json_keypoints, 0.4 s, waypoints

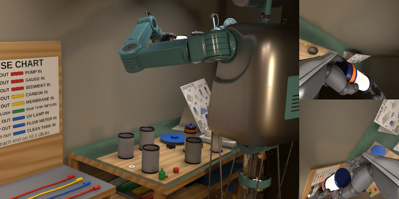R 529 -78 549, 0 100 0, 57 1 -82, 77, tips 15 1 124, 24 93 126, 7 93 126. L 529 32 548, 0 -100 0, -57 0 82, 46, tips 15 -18 124, 24 -78 125, 6 -78 125. Base. Camera -934 1183 658, 80 -56 -21, -57 -82 3
{"right": {"points": [529.8, -198.1, 548.2, 501.5, -78.4, 588.4, 557.1, -77.9, 508.8], "thumb": [14.9, 0.9, 124.4], "index": [24.2, 92.9, 125.8], "middle": [6.7, 93.0, 125.5]}, "left": {"points": [528.8, 152.4, 548.6, 510.5, 32.2, 575.1, 548.2, 32.6, 521.3], "thumb": [14.8, -17.5, 124.1], "index": [23.7, -78.3, 125.3], "middle": [5.9, -78.2, 125.3]}, "base": [0.0, 0.0, 0.000]}

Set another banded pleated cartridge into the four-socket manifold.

{"right": {"points": [527.9, -152.7, 547.3, 501.2, -32.2, 586.2, 556.9, -33.3, 506.8], "index": [24.2, 92.2, 125.7], "middle": [6.7, 93.1, 125.5]}, "left": {"points": [528.7, 152.3, 548.6, 514.6, 32.1, 569.0, 543.8, 32.4, 527.3], "thumb": [16.6, -34.3, 121.1], "index": [22.6, -69.0, 124.1], "middle": [5.9, -68.1, 123.1]}, "base": [0.0, -0.1, 0.000]}
